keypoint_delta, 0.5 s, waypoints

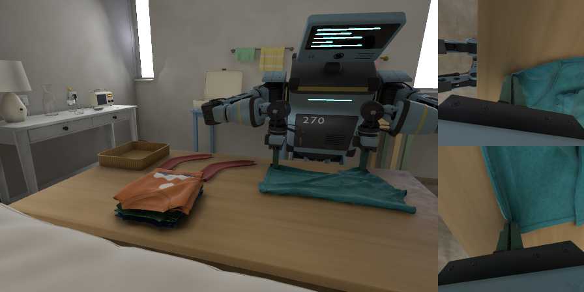R 217 326 901, 0 100 1, -32 1 -95, 3. L 538 327 875, 0 100 0, -33 0 -94, 3. Base. Camera 354, 0 27 96, 100 0 0

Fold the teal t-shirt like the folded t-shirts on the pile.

R500500500501500504498500496 L486504508499500497502500505 B500500500
